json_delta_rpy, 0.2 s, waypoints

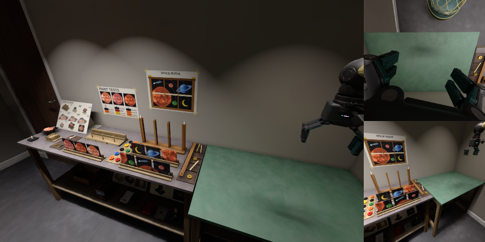R 734 -119 402, 0 0 -100, 0 100 0, 112. Base. Head 35 25. Camera 125 51 680, 74 52 -42, 58 -82 0

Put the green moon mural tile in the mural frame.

{"arm": {"position": {"x": 0.6, "y": 1.8, "z": 0.7}, "rotation": {"roll": -0.1, "pitch": 0.0, "yaw": 0.0}}, "base": {"forward": 0.0, "left": 0.0, "turn_left": 2.1}}
